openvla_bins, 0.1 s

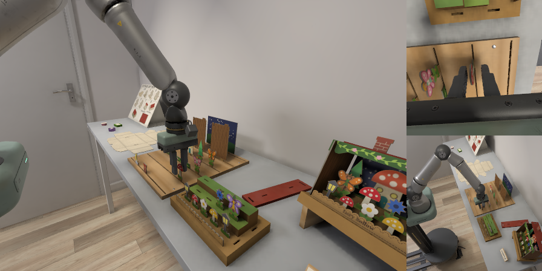R -74 102 579, 0 95 31, -80 19 -57, 22. Base. Camera 315, -1 -95 -30

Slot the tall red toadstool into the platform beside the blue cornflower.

128 128 128 128 128 128 0 128 128 128
